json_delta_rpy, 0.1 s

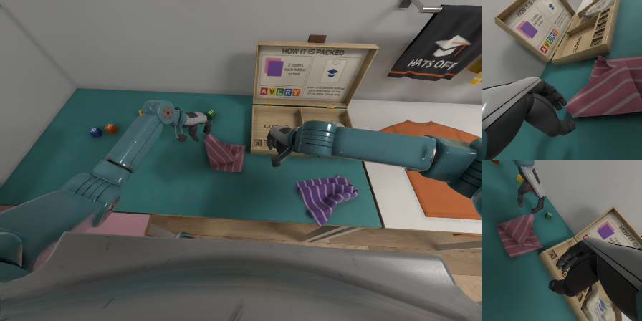R 440 -91 918, 0 1 -100, 94 34 0, 31, tips 15 24 124, 21 70 126, 4 70 125. L 558 186 835, 0 0 -100, -78 62 0, 35, tips 15 -22 124, 21 -72 125, 4 -72 125. Base. Head 3 60. Camera 112 4 1418, 50 3 -87, 6 -100 0

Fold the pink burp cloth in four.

{"right": {"grip": 0.33}, "left": {"position": {"x": 1.1, "y": -4.1, "z": -0.5}, "rotation": {"roll": 0.0, "pitch": 0.0, "yaw": -0.4}, "grip": 0.37}}
